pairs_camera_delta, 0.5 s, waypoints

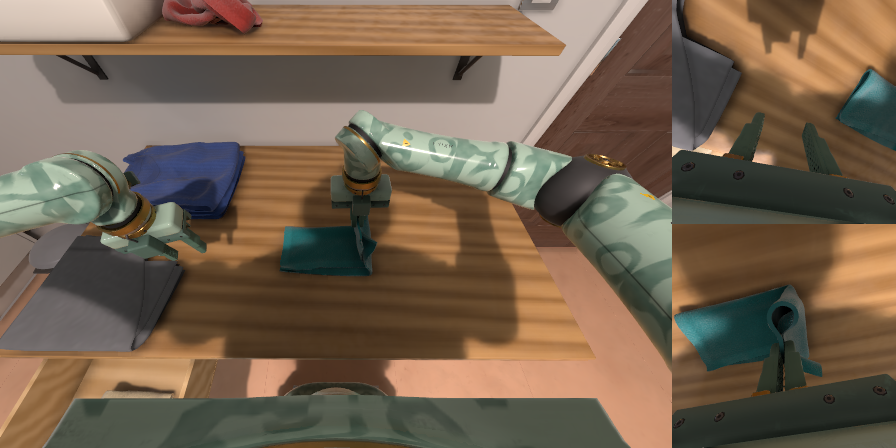R 49 -7 548, 2 58 81, 100 -2 -1, 5. L -297 52 483, 10 47 88, 97 -25 3, 48. Base. Head 0 54. Camera 1327, 0 -58 -81

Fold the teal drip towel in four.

R: position x=-69 y=+9 z=+13 rotation rx=+0.3 ry=+2.8 rz=-2.0 grip=-5 | L: position x=-23 y=-2 z=+2 rotation rx=-1.7 ry=+1.6 rz=+5.2 | base forward=+0 left=+0 turn_left=+0.0
